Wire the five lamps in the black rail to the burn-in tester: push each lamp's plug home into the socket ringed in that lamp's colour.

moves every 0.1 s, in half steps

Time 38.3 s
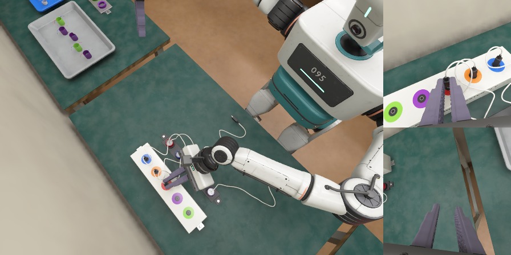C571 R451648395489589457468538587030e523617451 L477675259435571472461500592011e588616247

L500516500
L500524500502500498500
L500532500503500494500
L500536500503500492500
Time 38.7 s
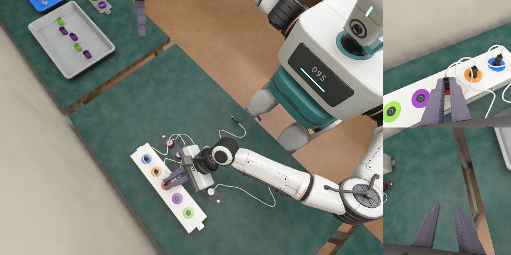C571 R451648395489589456468538587030e523617451 L477677259434570472461500592011e588617247

L500538500503500492500
L502534500
L502530500
L500520500502500496500
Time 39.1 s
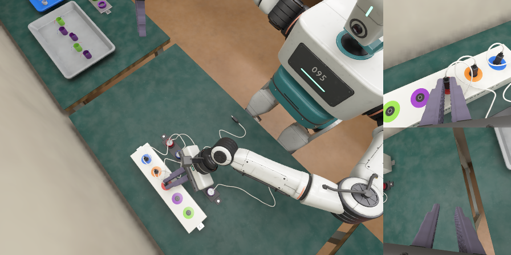C571 R451648395489589456468538587030e523617451 L477678259435570472461500592011e588618247

L500508500502500498500
L500500500500500498500
L500494500500500500500
R500500500
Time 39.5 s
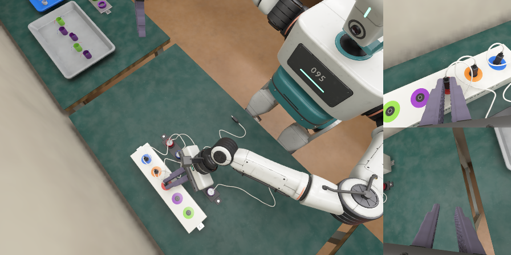C571 R451649395489589457468538587030e523617451 L477678259435571472461500592011e588617247

hold
hold
L498494500500500502519
hold
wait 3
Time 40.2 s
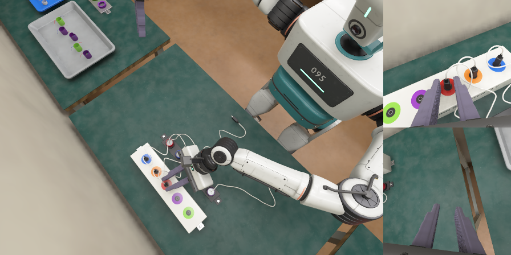C571 R451648395489589457468538587030e523617451 L476676259434570472461500592030e588617247

hold
L508496503502498498500
L516480506506496499500
L527458513512490497500
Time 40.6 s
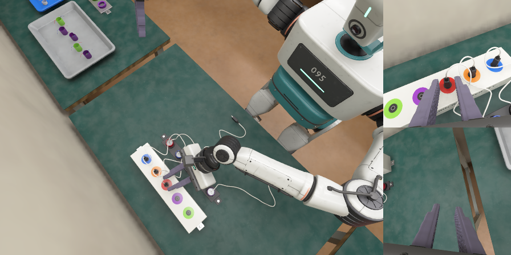C571 R451649395489589457468538587030e523617451 L479673260436572473458497591030e589615246

L538444518518484496500
L544446526523482494500
L547460529525480492500
L545476532527478493500
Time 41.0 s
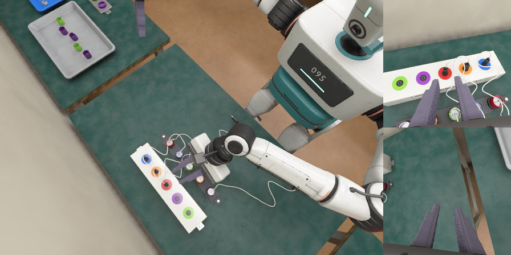C571 R451649395489589457468538587030e523617451 L489663266443579477445484582030e593609244

L541488534527478493500
L539496534527478493500
L537502534529476493500
L537504536529478493503
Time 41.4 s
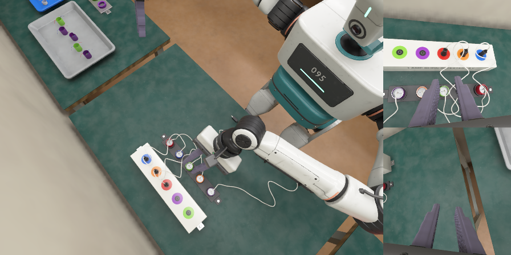C571 R451649395489589457468538587030e523617451 L497662272450585484432472568030e595608243

L537506536527478495500
L537506536527478495500
L535504536527478493500
L535504536527478493500
